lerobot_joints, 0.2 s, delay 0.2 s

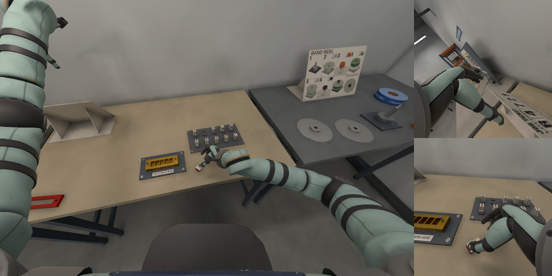R joints 41 35 -59 119 39 -76 125, 410 23 927, -2 64 -76, 99 -9 -10, 32, tips 13 9 105, 13 70 106, 6 36 62. L joints 77 50 -13 46 31 -116 105, 614 580 1231, 19 29 -94, -6 -95 -31, 81, tips 13 10 103, 18 -89 104, 3 -89 105. Torso joints 304. Base. Head 0 47. Camera 108 1 1429, 64 0 -77, 0 -100 0
{"right_j1.pos": 40.5, "right_j2.pos": 34.8, "right_j3.pos": -58.9, "right_j4.pos": 119.4, "right_j5.pos": 39.1, "right_j6.pos": -75.8, "right_j7.pos": 124.8, "right_grip.pos": 40, "right_thumb_x.pos": 12.5, "right_thumb_y.pos": 8.5, "right_thumb_z.pos": 104.6, "right_index_x.pos": 12.8, "right_index_y.pos": 70.1, "right_index_z.pos": 105.7, "right_middle_x.pos": 5.5, "right_middle_y.pos": 36.1, "right_middle_z.pos": 61.8, "left_j1.pos": 76.9, "left_j2.pos": 49.9, "left_j3.pos": -13.1, "left_j4.pos": 45.8, "left_j5.pos": 30.8, "left_j6.pos": -115.8, "left_j7.pos": 104.6, "left_grip.pos": 100, "left_thumb_x.pos": 12.7, "left_thumb_y.pos": 10.3, "left_thumb_z.pos": 103.3, "left_index_x.pos": 17.8, "left_index_y.pos": -89.0, "left_index_z.pos": 104.3, "left_middle_x.pos": 3.4, "left_middle_y.pos": -89.5, "left_middle_z.pos": 105.3, "t1.pos": 304.3, "forward.pos": 0.0, "left.pos": 0.0, "turn_left.pos": 0.0, "pan.pos": 0.1, "tilt.pos": 46.5}

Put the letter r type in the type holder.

{"right_j1.pos": 46.4, "right_j2.pos": 43.1, "right_j3.pos": -62.9, "right_j4.pos": 112.2, "right_j5.pos": 51.5, "right_j6.pos": -45.6, "right_j7.pos": 98.7, "right_grip.pos": 40, "right_thumb_x.pos": 12.6, "right_thumb_y.pos": 8.1, "right_thumb_z.pos": 104.5, "right_index_x.pos": 12.8, "right_index_y.pos": 70.0, "right_index_z.pos": 105.7, "right_middle_x.pos": 5.5, "right_middle_y.pos": 36.4, "right_middle_z.pos": 61.3, "left_j1.pos": 76.9, "left_j2.pos": 49.9, "left_j3.pos": -13.1, "left_j4.pos": 45.8, "left_j5.pos": 30.8, "left_j6.pos": -115.8, "left_j7.pos": 104.6, "left_grip.pos": 100, "left_thumb_x.pos": 12.7, "left_thumb_y.pos": 10.2, "left_thumb_z.pos": 103.3, "left_index_x.pos": 17.8, "left_index_y.pos": -89.0, "left_index_z.pos": 104.3, "left_middle_x.pos": 3.4, "left_middle_y.pos": -89.4, "left_middle_z.pos": 105.3, "t1.pos": 304.2, "forward.pos": 0.0, "left.pos": 0.0, "turn_left.pos": 0.0, "pan.pos": 0.2, "tilt.pos": 46.5}
